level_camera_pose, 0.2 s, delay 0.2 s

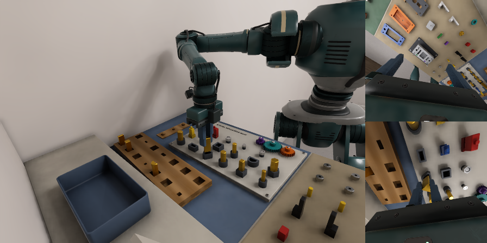R 47 343 546, 0 100 0, 73 0 68, 19. L 475 149 194, 0 100 0, -95 0 30, 110. Base. Camera 420, -4 44 90, 100 8 0
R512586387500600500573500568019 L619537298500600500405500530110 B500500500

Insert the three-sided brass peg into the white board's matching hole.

R512588387501600500573499568010
